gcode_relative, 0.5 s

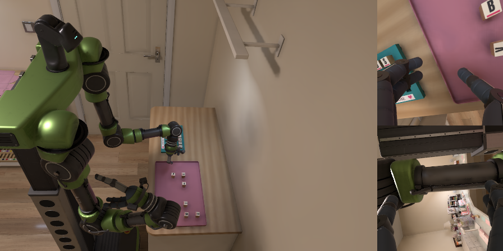R 176 -250 582, -95 29 -11, 10 -4 -99, 126, tips 0 -75 146, 12 74 147, -12 74 147. L 460 304 82, 19 18 -96, -47 -85 -25, 53, tips 0 36 145, 12 -34 147, -12 -34 147. Base. Camera 348 -781 1410, 12 71 -69, 99 -7 10

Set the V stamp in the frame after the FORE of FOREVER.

T1 G91 G1 X0.0 Y-0.3 Z-0.1
T2 G91 G1 X-3.2 Y-68.4 Z-8.8 A-7.4 B7.8 C15.2 S53.1
